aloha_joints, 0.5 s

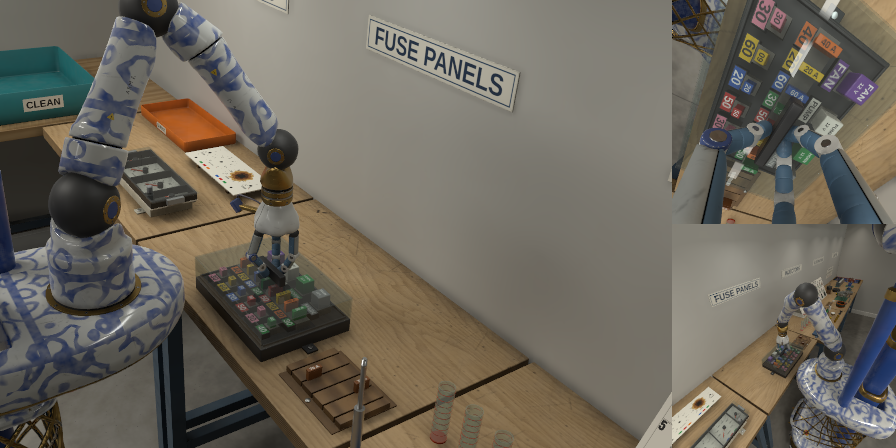R joints -36 27 -48 129 34 36 -37, 405 -41 97, 0 -2 -100, 100 -1 0, 10, tips 0 -24 146, 7 4 148, -6 4 148. Torso joints 541. Base. Camera -242 -1103 874, 52 71 -48, 82 -56 7
[-0.629, 0.478, -0.843, 2.257, 0.588, 0.631, -0.641, 0.07, 0.000, -0.024, 0.146, 0.007, 0.004, 0.148, -0.006, 0.004, 0.148, 0.541, 0.000, 0.000, 0.000]

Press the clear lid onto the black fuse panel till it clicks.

[-0.693, 0.424, -0.913, 2.242, 0.506, 0.690, -0.572, 0.33, 0.000, -0.039, 0.146, 0.028, 0.016, 0.146, -0.028, 0.016, 0.146, 0.541, 0.000, 0.000, 0.000]
